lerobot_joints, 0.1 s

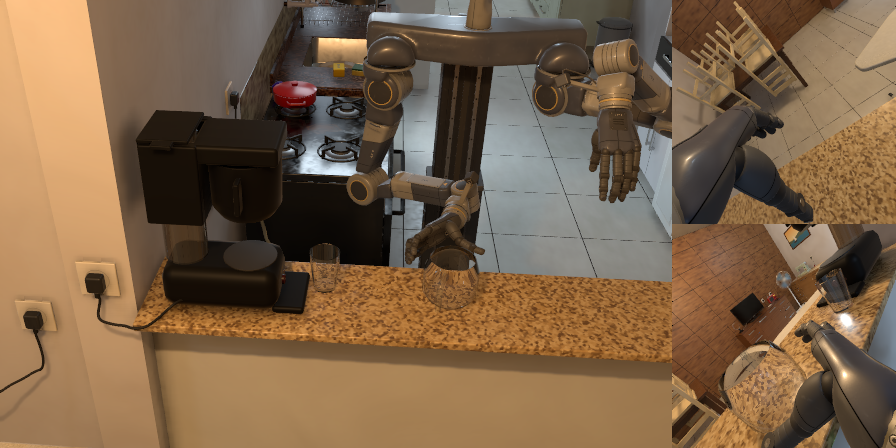R joints -68 -5 12 104 -79 -80 155, 451 -55 63, 93 27 -26, 30 -95 10, 96, tips 16 -36 107, 21 129 107, 4 131 108, -13 131 104, -31 124 85. L joints 45 99 -54 91 72 -100 41, 532 210 317, 0 0 -100, -100 0 0, 96, tips 15 12 123, 21 -106 124, 4 -106 125, -13 -107 122, -28 -104 102. Torso joints 772. Camera 1844 -216 1008, -85 -6 -53, -8 100 1
{"right_j1.pos": -68.2, "right_j2.pos": -4.9, "right_j3.pos": 11.6, "right_j4.pos": 104.1, "right_j5.pos": -78.8, "right_j6.pos": -79.7, "right_j7.pos": 155.2, "right_grip.pos": 100, "right_thumb_x.pos": 15.5, "right_thumb_y.pos": -36.1, "right_thumb_z.pos": 106.7, "right_index_x.pos": 21.2, "right_index_y.pos": 129.4, "right_index_z.pos": 106.6, "right_middle_x.pos": 4.0, "right_middle_y.pos": 130.8, "right_middle_z.pos": 108.0, "right_ring_x.pos": -12.6, "right_ring_y.pos": 130.6, "right_ring_z.pos": 104.4, "right_little_x.pos": -30.5, "right_little_y.pos": 123.7, "right_little_z.pos": 85.1, "left_j1.pos": 44.6, "left_j2.pos": 98.6, "left_j3.pos": -53.8, "left_j4.pos": 90.5, "left_j5.pos": 72.2, "left_j6.pos": -99.6, "left_j7.pos": 40.8, "left_grip.pos": 100, "left_thumb_x.pos": 15.0, "left_thumb_y.pos": 12.0, "left_thumb_z.pos": 123.1, "left_index_x.pos": 21.1, "left_index_y.pos": -105.6, "left_index_z.pos": 124.2, "left_middle_x.pos": 4.0, "left_middle_y.pos": -106.2, "left_middle_z.pos": 125.3, "left_ring_x.pos": -12.6, "left_ring_y.pos": -106.9, "left_ring_z.pos": 121.5, "left_little_x.pos": -28.2, "left_little_y.pos": -104.4, "left_little_z.pos": 102.2, "t1.pos": 771.9}

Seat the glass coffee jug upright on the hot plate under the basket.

{"right_j1.pos": -65.7, "right_j2.pos": -0.8, "right_j3.pos": 14.0, "right_j4.pos": 98.2, "right_j5.pos": -79.0, "right_j6.pos": -74.4, "right_j7.pos": 156.1, "right_grip.pos": 100, "right_thumb_x.pos": 15.5, "right_thumb_y.pos": -36.3, "right_thumb_z.pos": 106.5, "right_index_x.pos": 21.1, "right_index_y.pos": 129.5, "right_index_z.pos": 106.6, "right_middle_x.pos": 4.0, "right_middle_y.pos": 130.8, "right_middle_z.pos": 108.0, "right_ring_x.pos": -12.6, "right_ring_y.pos": 130.7, "right_ring_z.pos": 104.3, "right_little_x.pos": -30.8, "right_little_y.pos": 125.3, "right_little_z.pos": 84.0, "left_j1.pos": 44.7, "left_j2.pos": 98.6, "left_j3.pos": -53.8, "left_j4.pos": 90.6, "left_j5.pos": 72.2, "left_j6.pos": -99.7, "left_j7.pos": 40.8, "left_grip.pos": 100, "left_thumb_x.pos": 15.0, "left_thumb_y.pos": 12.0, "left_thumb_z.pos": 123.1, "left_index_x.pos": 21.1, "left_index_y.pos": -105.6, "left_index_z.pos": 124.2, "left_middle_x.pos": 4.0, "left_middle_y.pos": -106.2, "left_middle_z.pos": 125.3, "left_ring_x.pos": -12.6, "left_ring_y.pos": -106.9, "left_ring_z.pos": 121.5, "left_little_x.pos": -28.2, "left_little_y.pos": -104.3, "left_little_z.pos": 102.2, "t1.pos": 771.9}
